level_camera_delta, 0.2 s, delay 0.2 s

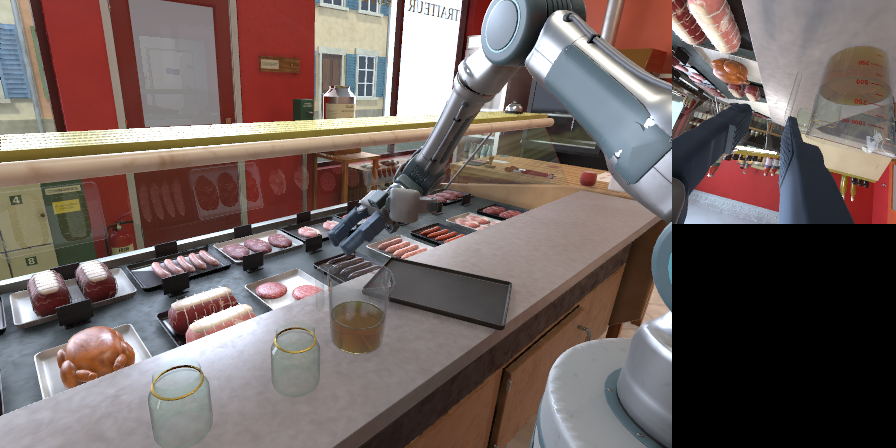R 29 320 766, -70 53 -49, 57 0 -82, 38. Camera 473, 1 33 94, 100 -2 0

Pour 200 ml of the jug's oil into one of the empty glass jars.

R504524496495471499500
